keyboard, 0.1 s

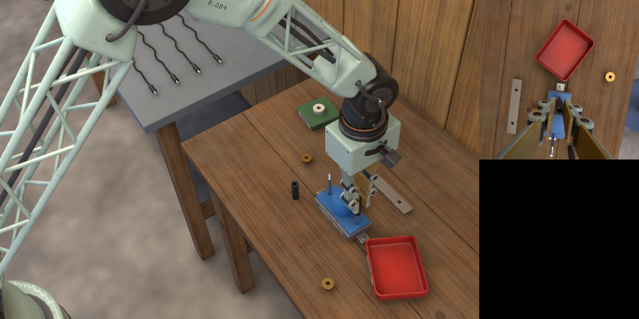R 135 1014 715, 0 100 0, -86 0 -52, 17. Camera 1140, -9 76 64, 99 12 0

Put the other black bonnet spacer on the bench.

> r20 x7
